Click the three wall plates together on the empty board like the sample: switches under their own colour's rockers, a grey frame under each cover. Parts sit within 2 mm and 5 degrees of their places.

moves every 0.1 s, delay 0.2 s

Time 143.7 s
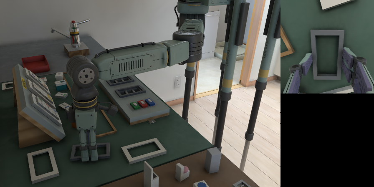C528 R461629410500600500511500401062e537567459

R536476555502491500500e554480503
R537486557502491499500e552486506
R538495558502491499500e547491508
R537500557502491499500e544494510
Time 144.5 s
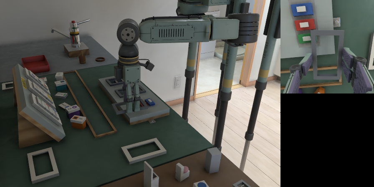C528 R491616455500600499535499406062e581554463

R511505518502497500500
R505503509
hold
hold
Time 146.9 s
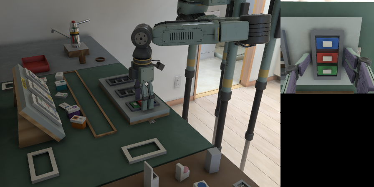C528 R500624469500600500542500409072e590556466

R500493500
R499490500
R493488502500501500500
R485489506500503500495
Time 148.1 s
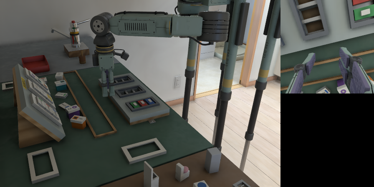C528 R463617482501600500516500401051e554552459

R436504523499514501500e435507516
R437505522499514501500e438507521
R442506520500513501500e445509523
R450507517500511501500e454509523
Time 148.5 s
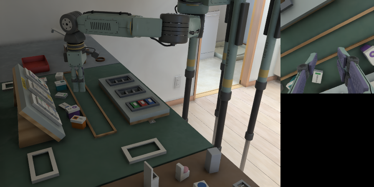C528 R436618492501600500494500400043e525555464

R466505511499508501500
R480502506499505501500
R491501502
hold
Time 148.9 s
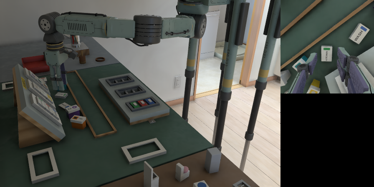C528 R416620499501600500479500402043e504558474

hold
hold
hold
hold
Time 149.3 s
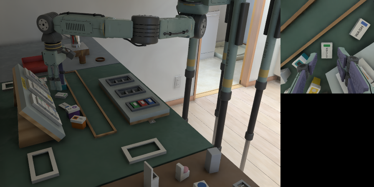C528 R415620499500600500478500402043e502559475

hold
R501501499
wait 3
R499504501
R499509502
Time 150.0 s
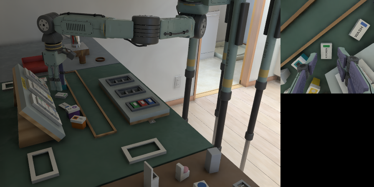C528 R415620499500600500478500402043e502559475

R500516502
R500520501
R500517500
R500512500500500501474e501502499
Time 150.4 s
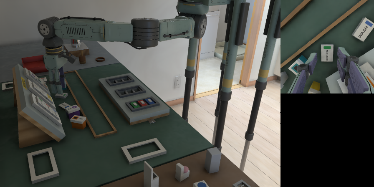C528 R415625500501600500478500402043e502561475

R500506499e501501499
R500502499e499501500
hold
hold
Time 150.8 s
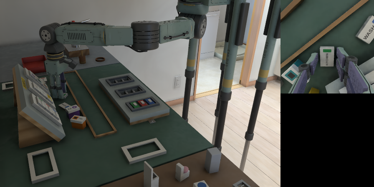C528 R415630500500600500478500402036e502564475

hold
hold
hold
R501495500500499500500
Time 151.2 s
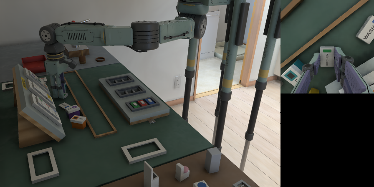C528 R415630500500600500478500402029e502564475

R504489499500497500500
R513480494500489500500
R524473489501480500500
R539472483501469500500e538478482
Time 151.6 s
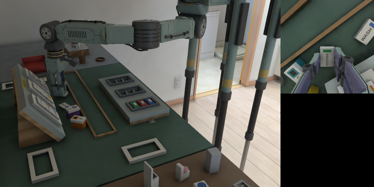C528 R417627499500600499483499401029e503562474

R551476478501459499500e549476480
R558484475501453499500e558480480
R560493475501451499500e559485484
R560499474501450499500e561486489
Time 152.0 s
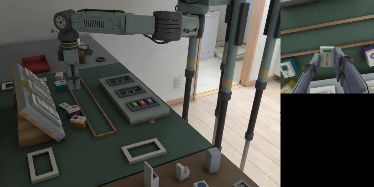C528 R435615491499600500535500406029e519554466

R561500473501449499500e563486494
R561500474500450499500e563488499
R561502475500450499500e562487505
R560504475501451499500e561498506
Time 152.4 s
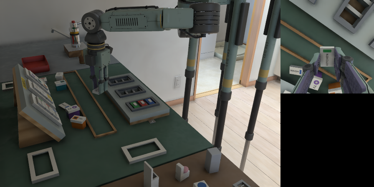C528 R462614479499600500590501456029e547547461

R555505476501455499500e556509506
R544507480500464499500e545506508
R530507487500475499500e529500508
R517506493500485499500
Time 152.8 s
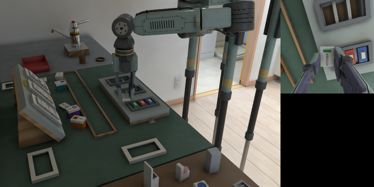C528 R487616468499600500597500525029e574546463

R507504497500494500500
hold
hold
hold
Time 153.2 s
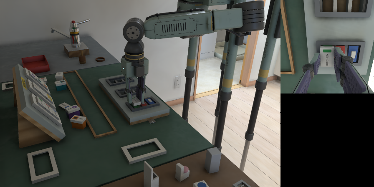C528 R493618466500600500590500543029e583547466

hold
R500501500500501500500
R500503500
R500504500
R500504500
R500504500
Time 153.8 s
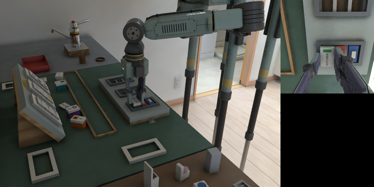C528 R493619466500600500591500542029e583547465

hold
hold
hold
R500502500
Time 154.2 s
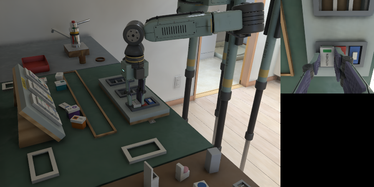C528 R493620466500600500591500542029e583548465

R500504500
R500508500
R500513500
R500515500
R500516499
hold
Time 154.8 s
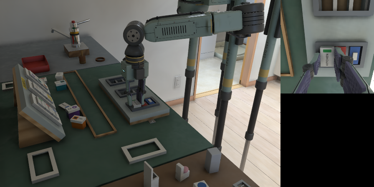C528 R493621466500600500591500542029e583548465

hold
R500509500
R500502500500500500510
R500500500
R500500500500500500500
hold
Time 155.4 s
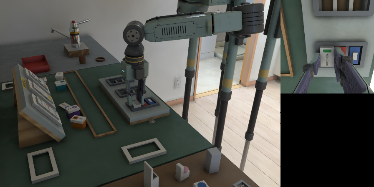C528 R493621466500600500591500542029e583548465

hold
R500499499
R500497500e500494502
R500494500
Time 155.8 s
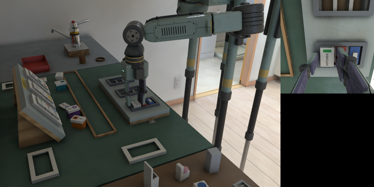C528 R493621466500600500591500542039e583548465

R499491501
R494489503500502500500
R487488508500506500500
R475489517500511500500
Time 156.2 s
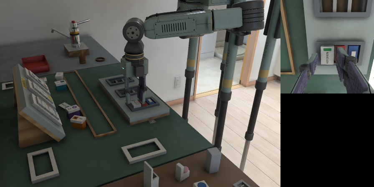C528 R493618466500600500591500542039e583546466

R464490524500516500505
R454492531500519500500e450497491
R448495534500522500507e442498493
R446498536500523500500e438502496
